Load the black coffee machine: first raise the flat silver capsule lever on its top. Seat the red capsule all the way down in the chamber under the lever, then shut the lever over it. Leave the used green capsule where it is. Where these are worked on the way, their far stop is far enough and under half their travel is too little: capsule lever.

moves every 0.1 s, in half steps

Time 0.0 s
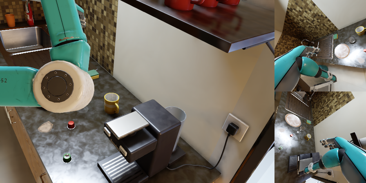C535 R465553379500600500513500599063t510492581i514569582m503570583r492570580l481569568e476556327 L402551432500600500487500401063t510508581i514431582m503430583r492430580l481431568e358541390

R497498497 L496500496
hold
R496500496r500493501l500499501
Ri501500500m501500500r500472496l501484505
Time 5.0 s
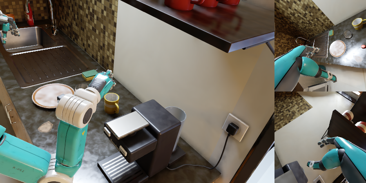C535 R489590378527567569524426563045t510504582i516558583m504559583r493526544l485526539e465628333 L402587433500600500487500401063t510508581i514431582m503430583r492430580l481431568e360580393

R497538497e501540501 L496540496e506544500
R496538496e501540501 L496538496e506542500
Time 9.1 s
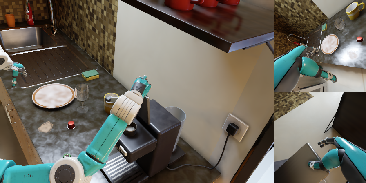C535 R517601398527567569524426563044t509505582i516558583m504559583r493526544l485526539e474622332 L402628432500600500487500401063t510508581i514431582m503430583r492430580l481431568e363627396

Rt500501500
hold
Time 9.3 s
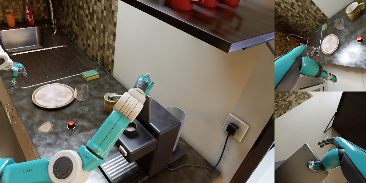C535 R517600398527567569524426563046t510502582i516558583m504559583r493526544l485526539e473620333 L402628432500600500487500401063t510508581i514431582m503430583r492430580l481431568e363627395

hold
R475502485m500499500
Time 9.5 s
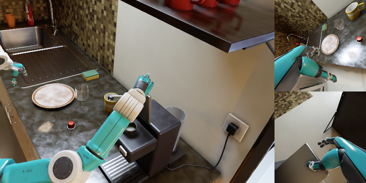C535 R518600398527567569524426563046t510502582i516558583m504559583r493526544l485526539e473620333 L402628432500600500487500401063t510508581i514431582m503430583r492430580l481431568e363627395

R448504472499500501500t500510500i500496500m500495500r500500499
R422516471t501511500i500495500m500494500r500500498l501500499
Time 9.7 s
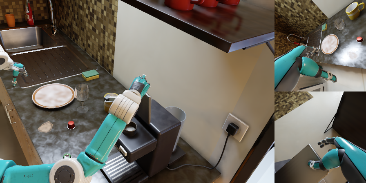C535 R513601396526567569524426563041t509506582i516557583m504557583r493526544l485526539e475625330 L402628432500600500487500401063t510508581i514431582m503430583r492430580l481431568e363627395

R408530479497500500500t500499500i500499500m500499500r501500500l501500500
R403544494497500500500i500502500m500502500r500500501e506590530 Le504500499
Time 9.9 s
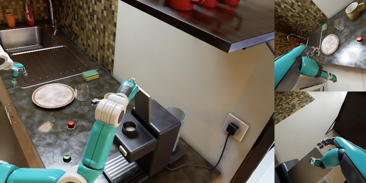C535 R504604394526568569524427563033t510512582i516554583m504554583r493526543l486526539e477636331 L402628432500600500487500401063t510508581i514431582m503430583r492430580l481431568e363627396

R406556507494500503500r500500501
R414566519493500504500t500497500
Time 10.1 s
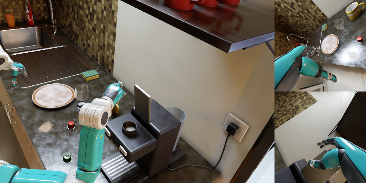C535 R494609395526569567525428564040t510506582i516556583m504556583r494526544l486526539e477644334 L402628432500600500487500401063t510508581i514431582m503430583r492430580l481431568e363627396

R421568529491498502500
R426570537490498504500
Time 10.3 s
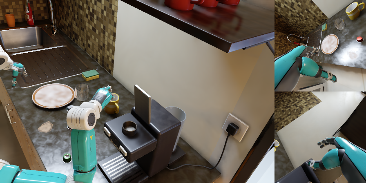C535 R486617399526571565525430566041t510505582i516557583m504557583r494526544l486526539e476649336 L402628432500600500487500401063t510508581i514431582m503430583r492430580l481431568e363627396

R429570543488498505500
R431570549487498504500
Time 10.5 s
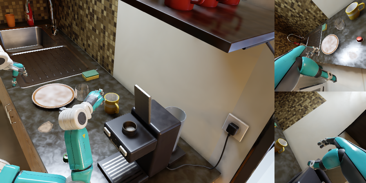C535 R479624404524574563526433569042t510505582i516557583m504557583r494526544l486526539e475651336 L402628432500600500487500401063t510508581i514431582m503430583r492430580l481431568e363627395

R434566552486498505500
R444562548486498505500e503468519
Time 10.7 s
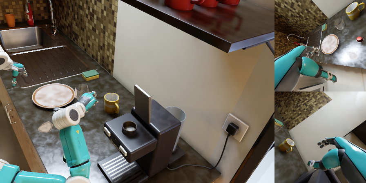C535 R472632410522578559527437573042t510505582i516557583m504557583r494526544l486526539e476648336 L402628432500600500487500401063t510508581i514431582m503430583r492430580l481431568e363627395

R454558545486498505500e494506546
R455556549486498505500
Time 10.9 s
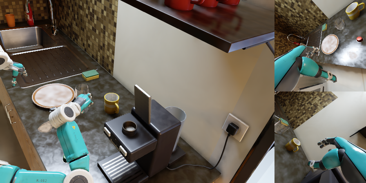C535 R467638415521581555528441576042t510505582i516557583m504557583r494526544l486526539e476648340 L402628432500600500487500401063t510508581i514431582m503430583r492430580l481431568e363627395

R448560558483498505500
R445564564480498505500
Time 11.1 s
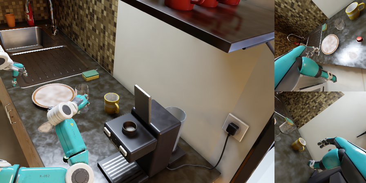C535 R463645421519585550529447580042t510505582i516557583m504557583r494526544l486526539e473653349 L402628432500600500487500401063t510508581i514431582m503430583r492430580l481431568e363627395

R444566567478496506500
R449568565477496507500
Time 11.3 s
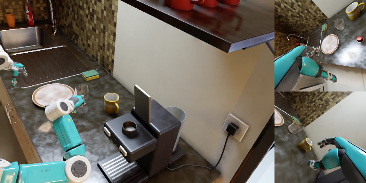C535 R458650427517588545529452583042t510505582i516557583m504557583r494526544l486526539e468657357 L402628432500600500487500401063t510508581i514431582m503430583r492430580l481431568e363627395

R452570566476498509500
R456572564474498507500
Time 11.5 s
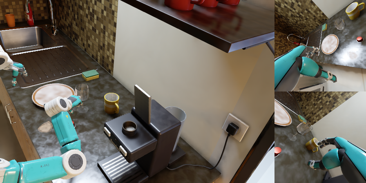C535 R452660436513593535530463588042t510505582i516557583m504557583r494526544l486526539e463659365 L402628432500600500487500401063t510508581i514431582m503430583r492430580l481431568e363627395

R459576565473498509500
R465580556473498509500
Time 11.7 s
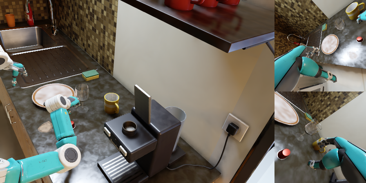C535 R448668443509596525530473591042t510505582i516557583m504557583r494526544l486526539e457660371 L402628432500600500487500401063t510508581i514431582m503430583r492430580l481431568e363627395

R472582547473498509500
R481576533476498509500
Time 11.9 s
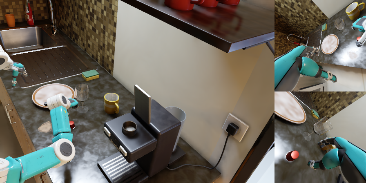C535 R446675447507598518530481593042t510505582i516557583m504557583r494526544l486526539e451661375 L402628432500600500487500401063t510508581i514431582m503430583r492430580l481431568e363627395

R489562518480498508500
R494542505487498504500
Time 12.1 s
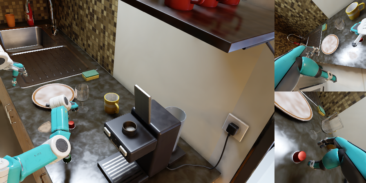C535 R444684451503600508530492595042t510505582i516557583m504557583r494526544l486526539e447660378 L402628432500600500487500401063t510508581i514431582m503430583r492430580l481431568e364627395

R496518498
R499504496499500501500
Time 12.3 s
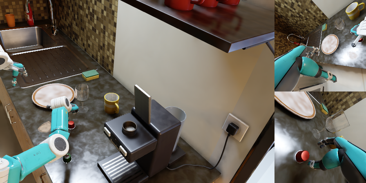C535 R444687451502600505529494595042t510505582i516557583m504557583r494526544l486526539e446660379 L402628432500600500487500401063t510508581i514431582m503430583r492430580l481431568e364627395

R499498496
hold
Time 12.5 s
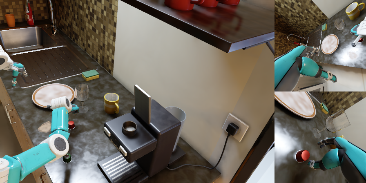C535 R444687451502600505530495595042t510505582i516557583m504557583r494526544l486526539e446660379 L402628432500600500487500401063t510508581i514431582m503430583r492430580l481431568e364627395

hold
hold
R497498494
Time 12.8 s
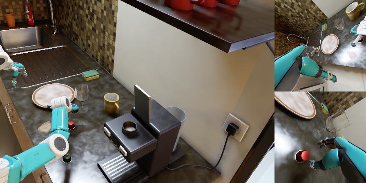C535 R444687451502600505530495595042t510505582i516557583m504557583r494526544l486526539e446660379 L402628432500600500487500401063t510508581i514431582m503430583r492430580l481431568e364627395

R496496493
R496496493
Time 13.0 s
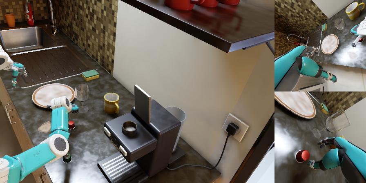C535 R444687451502600505530495595042t510505582i516557583m504557583r494526544l486526539e446660379 L402628432500600500487500401063t510508581i514431582m503430583r492430580l481431568e364627395

hold
hold
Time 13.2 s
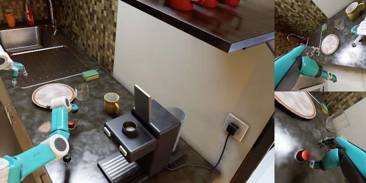C535 R444687451502600505530495595042t510505582i516557583m504557583r494526544l486526539e446660378 L402628432500600500487500401063t510508581i514431582m503430583r492430580l481431568e364627395

R495522494i500501500m500499500
R492546494t501506500i500498500m500497500r500500499l500500499
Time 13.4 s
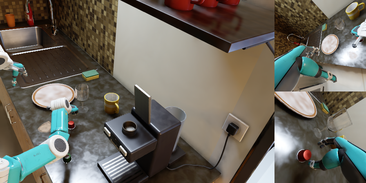C535 R444688451502600505530495595042t510505582i516557583m504556583r494526544l486526539e446661378 L402628432500600500487500401063t510508581i514431582m503430583r492430580l481431568e364627395

R495552494t500501500i500498500m500499500r500501500l500499500
R497542497t500505500m500498500r500500499l500500499
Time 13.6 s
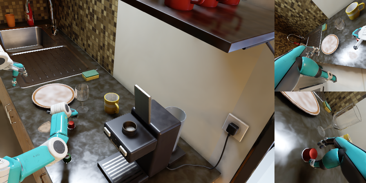C535 R443695450502600505530495595037t510508582i516555583m504555583r494527543l486526539e445663378 L402628432500600500487500401063t510508581i514431582m503430583r492430580l481431568e364627395

R497524497t500498500m500501500r500500501l500500501
hold
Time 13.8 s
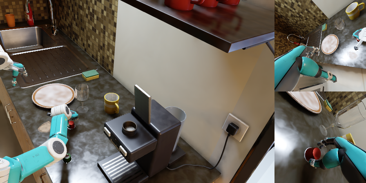C535 R443698451501600505530495595037t510508582i516555583m504555583r494527543l486526539e444664378 L402628432500600500487500401063t510508581i514431582m503430583r492430580l481431568e364627395

R497500494m500501500
Rt500504500i500496500m500495500
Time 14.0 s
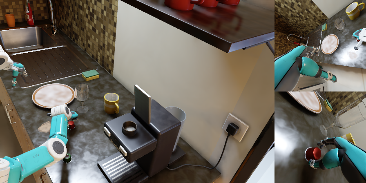C535 R443698451502600505530495595039t510507582i516555583m504555583r494527544l486526540e444664377 L402628432500600500487500401063t510508581i514431582m503430583r492430580l481431568e364627395

Rt500504500
Rt500504500i500495500m500495500
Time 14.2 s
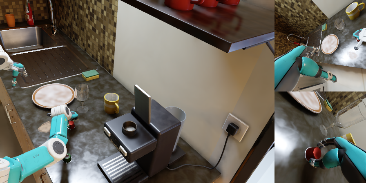C535 R443698451502600505530495595033t510509582i516552583m504552583r494527544l486526540e444664377 L402628432500600500487500401063t510508581i514431582m503430583r492430580l481431568e364627395

Rt500504500i500495500m500495500
Rt500504500i500494500m500495500
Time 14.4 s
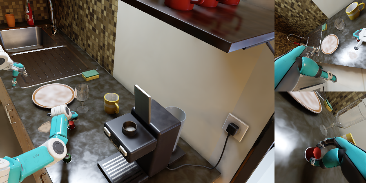C535 R443698451502600505530495595027t510512583i516549583m504549583r494527544l486526540e444664377 L402628432500600500487500401063t510508581i514431582m503430583r492430580l481431568e364627395

Rt500505500i500494500m500495500
Rt500500499i500494500m500500499
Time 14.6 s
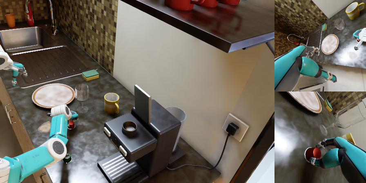C535 R443698451502600505530495595025t510512583i516546583m504547583r494527544l486526540e444664377 L402628432500600500487500401063t510508581i514431582m503430583r492430580l481431568e364627395

Rt500504499i500497499m500498499
Rt501510498i499496499m500496499r500500498l500500498
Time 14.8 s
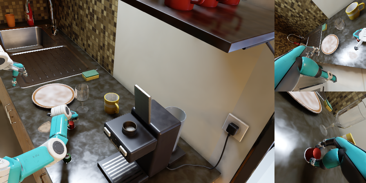C535 R443698451502600505530495595025t510511582i516545583m504547582r494527544l486526540e444664377 L402628432500600500487500401063t510508581i514431582m503430583r492430580l481431568e364627395

Rt501512498i499497499m500496499
Rt501510498
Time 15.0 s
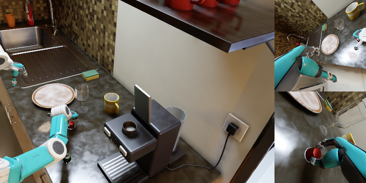C535 R443698451502600505530495595024t510512582i516546583m504547583r494527542l486526538e444664377 L402628432500600500487500401063t510508581i514431582m503430583r492430580l481431568e364627395

Rt501509499r500500498l501500498
hold
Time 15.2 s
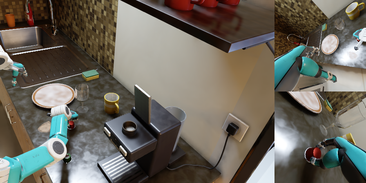C535 R443698451502600505530495595024t510513582i516546583m504547583r494527541l486526537e444664377 L402628432500600500487500401063t510508581i514431582m503430583r492430580l481431568e364627395

Rm500496499r500500498
hold
R499492496
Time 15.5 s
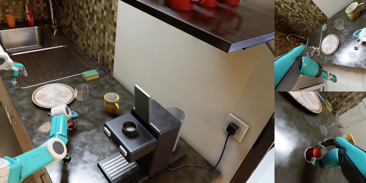C535 R443698451502600505530495595024t510513582i516546583m504547583r494527540l486526536e444664377 L402628432500600500487500401063t510508581i514431582m503430583r492430580l481431568e364627395

R500472494501502499500
R503446492501506499500
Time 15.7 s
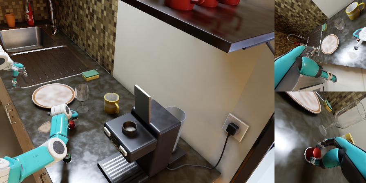C535 R443696450502600505530495595024t510513582i516546583m504547583r494526540l486526536e445664377 L402628432500600500487500401063t510508581i514431582m503430583r492430580l481431568e364627395

R509420483500510500500
R517404477500512500500
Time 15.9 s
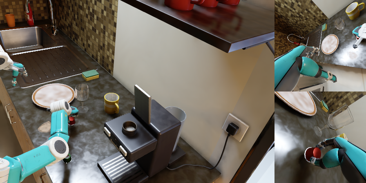C535 R444688449502600505533494594024t510513582i516546583m504547583r494526540l486526536e447662377 L402628432500600500487500401063t510508581i514431582m503430583r492430580l481431568e364627395

R526402469500514500500e530464500
R533404462500514500500
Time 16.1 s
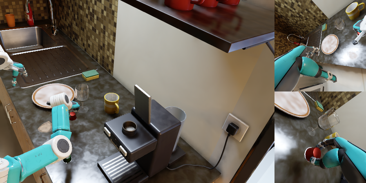C535 R446680447502600505537494593024t510513582i516546583m504547583r494526540l486526536e450659377 L402628432500600500487500401063t510508581i514431582m503430583r492430580l481431568e364627395

R540408455500514500500
R543412450500514500500
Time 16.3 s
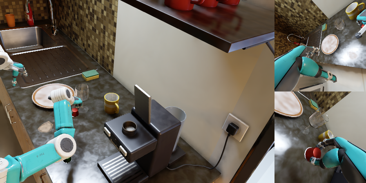C535 R452668442502600505543494590024t510513582i516546583m504547583r494526540l486526536e454655376 L402628432500600500487500401063t510508581i514431582m503430583r492430580l481431568e364627395

R548418446500512500500
R551422440500512500500
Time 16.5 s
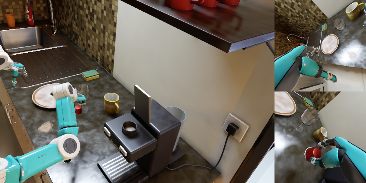C535 R457659437503600505547494588024t510513582i516546583m504547583r494526540l486526536e458652374 L402628432500600500487500401063t510508581i514431582m503430583r492430580l481431568e363627395

R554428437500514500500
R555430436500514500500
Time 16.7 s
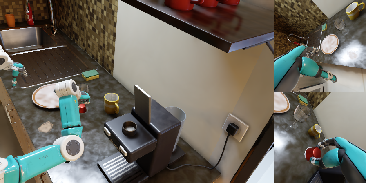C535 R463651430503600505551494586024t510513582i516546583m504547583r494526540l486526536e461649371 L402628432500600500487500401063t510508581i514431582m503430583r492430580l481431568e363627395

R557434435500514500500
R559438431499514499500t499508499r500501499l500501499e534462463
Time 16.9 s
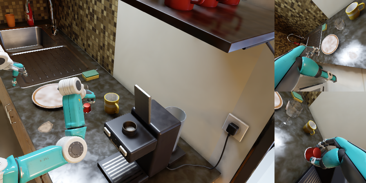C535 R469644423503600505556494583024t510513582i516546583m504547583r494526540l486526536e465646368 L402628432500600500487500401063t510508581i514431582m503430583r492430580l481431568e363627395

R560442429499514499500e538456452
R562446428500514500500e537452445
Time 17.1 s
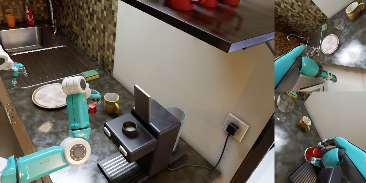C535 R475638416504600505560494580024t509512582i516546583m504547583r494527539l486527536e469641362 L402628432500600500487500401063t510508581i514431582m503430583r492430580l481431568e363627395

R563450427500514500500e529464449
R564454425500514500500t501508498i500496499e518472457
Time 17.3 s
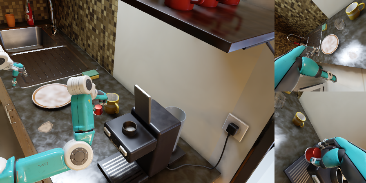C535 R482633408504600505564494577024t509512583i515546583m504547583r494527539l486527535e472637356 L402628432500600500487500401063t510508581i514431582m503430583r492430580l481431568e363627395

R566460427500512500500
R569464427500512500500
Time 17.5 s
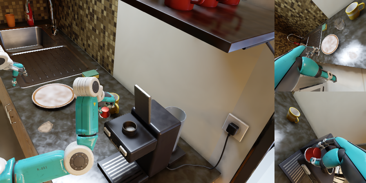C535 R489628400504600505567494574024t509512582i516546583m504547583r494527539l486527535e474635351 L402628432500600500487500401063t510508581i514431582m503430583r492430580l481431568e363627395

R574472433500514500500
R573482444499512499500
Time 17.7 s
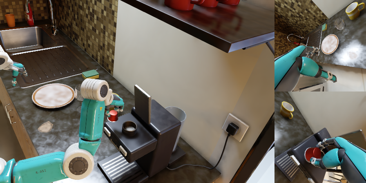C535 R497625393503600505571494571024t509512582i516546583m504547583r494527539l486527535e475633348 L402628432500600500487500401063t510508581i514431582m503430583r492430580l481431568e363627395

R562496468499510499500
R546508488499508499500
